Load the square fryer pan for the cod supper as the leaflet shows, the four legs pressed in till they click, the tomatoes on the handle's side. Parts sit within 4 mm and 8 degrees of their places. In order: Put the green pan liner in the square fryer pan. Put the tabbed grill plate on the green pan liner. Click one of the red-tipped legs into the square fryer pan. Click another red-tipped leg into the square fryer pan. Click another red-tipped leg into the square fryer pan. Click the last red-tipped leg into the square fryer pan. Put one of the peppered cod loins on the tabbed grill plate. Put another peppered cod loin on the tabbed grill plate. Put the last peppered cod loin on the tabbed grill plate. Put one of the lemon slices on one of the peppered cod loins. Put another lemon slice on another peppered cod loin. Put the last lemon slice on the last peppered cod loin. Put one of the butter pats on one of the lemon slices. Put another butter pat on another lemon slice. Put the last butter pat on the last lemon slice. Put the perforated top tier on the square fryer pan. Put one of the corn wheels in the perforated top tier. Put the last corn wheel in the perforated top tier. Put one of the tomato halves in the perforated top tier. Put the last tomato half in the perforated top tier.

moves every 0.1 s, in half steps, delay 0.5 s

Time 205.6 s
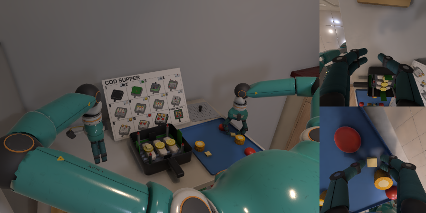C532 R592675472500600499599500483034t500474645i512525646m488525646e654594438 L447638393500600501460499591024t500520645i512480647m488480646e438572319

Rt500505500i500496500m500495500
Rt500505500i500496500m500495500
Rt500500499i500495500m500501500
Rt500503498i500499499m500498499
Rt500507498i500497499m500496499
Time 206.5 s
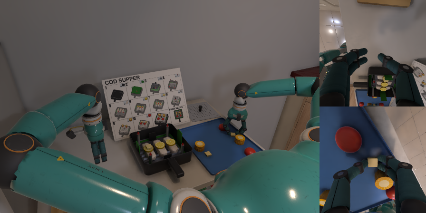C532 R592675472499600499599500483022t500480646i512518647m488519647e654594438 L447638393500600501460499591024t500520645i512480647m488480646e438572319

R496426497
R489406494
R467406489500496500500e483470504
R444422482500492498500e464474515
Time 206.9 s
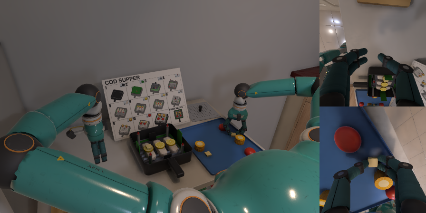C532 R592674472500600499599500483019t500482645i512519646m488518646e654594438 L447638393500600501460499591024t500520645i512480647m488480646e438572319

R419450472500488498500e446484525
R404478466500484500500e429490530
R398492465500482500500
R398498465500482500500
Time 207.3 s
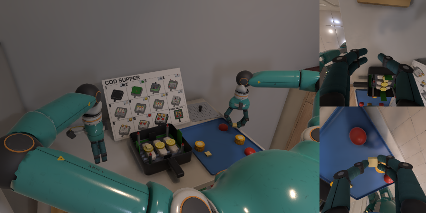C532 R590657471499600499599501484019t500482645i512518646m488518646e655590436 L447638393500600501460499591024t500520645i512480647m488480646e438572319

R398502465500482500500
R398500465500482500500
R396500465500482500500
R396500465502482502500e404496505
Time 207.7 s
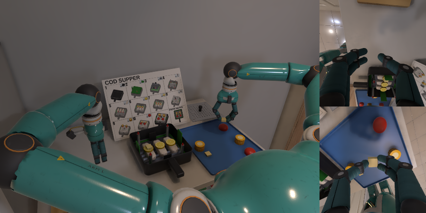C532 R571647465500600499600500494019t500482645i512518646m488518646e644586441 L447638393500600501460499591024t500520645i512480647m488480646e438572319

R400500466502482502500
R400500466500482500500
R398500465500482500500
R396502465502482502500
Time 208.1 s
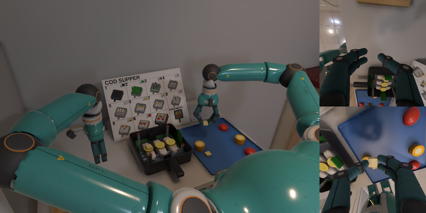C532 R548648457501600499600499508019t500482645i512518646m488518646e624586446 L447638393500600501460499591024t500520645i512480647m488480646e438572319

R402508466502482502500
R408516467500482500500
R429534476500484500500
R454552485502486502500
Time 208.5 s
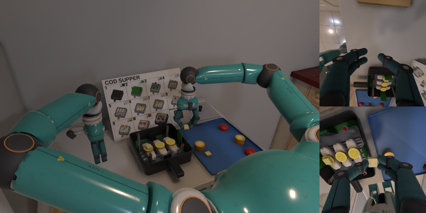C532 R525648450501600499598499522019t500482645i512518646m488518646e602586446 L447638393500600501460499591024t500520645i512480647m488480646e438572319

R478550495502490502500m500493498
R494536499500494502500
R500518500
hold
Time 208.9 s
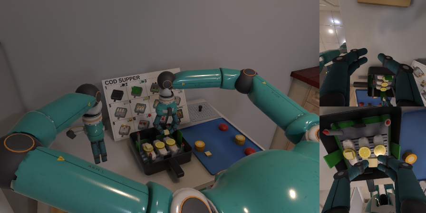C532 R504650443501600500594499535019t500482645i512518646m488518646e580589441 L447638393500600501460499591024t500520645i512480647m488480646e438572319

R500500500
hold
hold
R498510502
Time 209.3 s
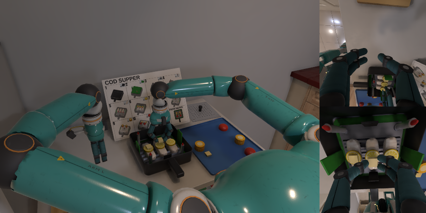C532 R500660442500600500591500541019t500482645i512518646m488518646e574595439 L447638393500600501460499591024t500520645i512480647m488480646e438572319

R495518503
R498520502
R500518500
hold
hold
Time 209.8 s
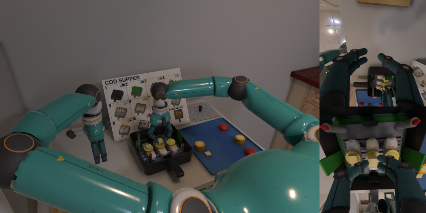C532 R500660442500600500591500541019t500482645i512518646m488518646e574596439 L447638393500600501460499591024t500520645i512480647m488480646e438572319

hold
Rt500504499i500497499m500496499
Rt500501500i500499500m500499500
Rt500498500i500502500m500502500
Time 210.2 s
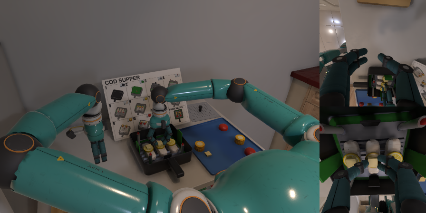C532 R499664442500600500591500541019t500482645i512518646m488518646e573598439 L447638393500600501460499591024t500520645i512480647m488480646e438572319

Rt500497500i500503500m500503500
Rt500497500i500504500m500504500
Rt500495500i500505500m500505500
Rt500495500i500503500
Ri500502500
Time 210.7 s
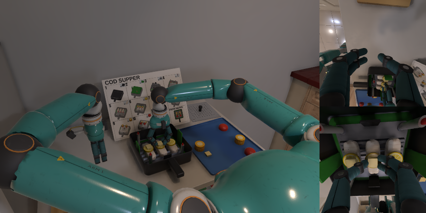C532 R499664442500600500591500541020t500481646i512519646m488518647e573598439 L447638393500600501460499591024t500520645i512480647m488480646e438572319

hold
hold
R500492500
R500476500
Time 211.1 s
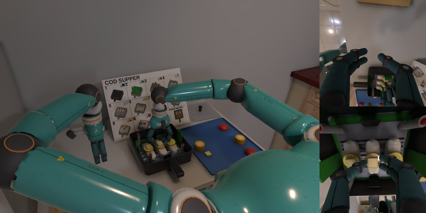C532 R499664442500600500591500541030t500477646i512523646m488523647e573598439 L447638393500600501460499591024t500520645i512480647m488480646e438572319

R512454500
R533436497
R555438494e554454518
R580460493
R592482493498502498500
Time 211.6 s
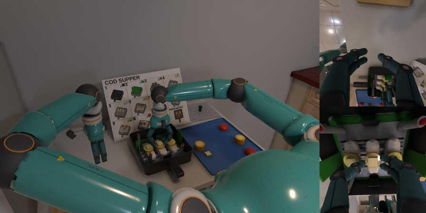C532 R499663442500600500591500541033t500474646i512525646m488525647e573598439 L447638393500600501460499591024t500520645i512480647m488480646e438572319

R598496494
R598498494498502500500
R598500492
R596506491
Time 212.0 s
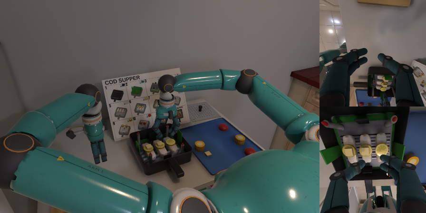C532 R508650441499600500591500541033t500474646i512525646m488525647e581590441 L447638393500600501460499591024t500520645i512480647m488480646e438572319

R592516493498502498500
R580530493e575502498
R563544495
R541554496
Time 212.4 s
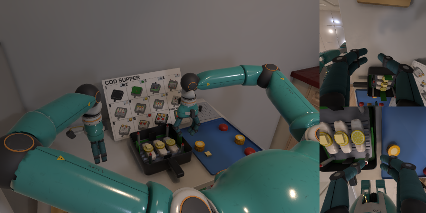C532 R530649439499600500592501540033t500474646i512525646m488525647e601587446 L447638393500600501460499591024t500520645i512480647m488480646e438572319

R525560497500502500500
R512554498
R504540499
R500524500
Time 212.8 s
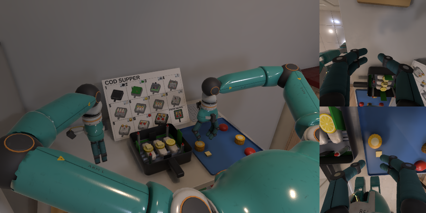C532 R549654437500600500592501539034t500474646i512525646m488525647e621587447 L447638393500600501460500591024t500520645i512480647m488480646e438572319

hold
hold
hold
hold
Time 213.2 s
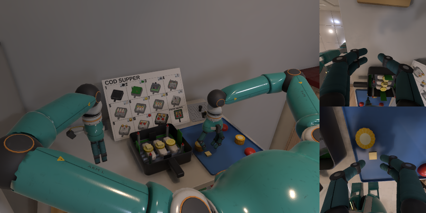C532 R554666437500600499592500538034t500474646i512525646m488525647e626592448 L447638393500600501460499591024t500520645i512480647m488480646e438572319

hold
R500514502
R500530502
R500534502
R500526502
R500514500
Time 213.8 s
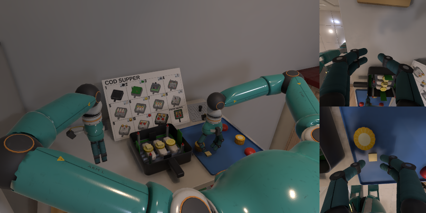C532 R554668437500600499592500538034t500474646i512525646m488525647e626594448 L447638393500600501460499591024t500520645i512480647m488480646e438572319

hold
hold
Rt500504500i500496500m500495500
Rt500505500
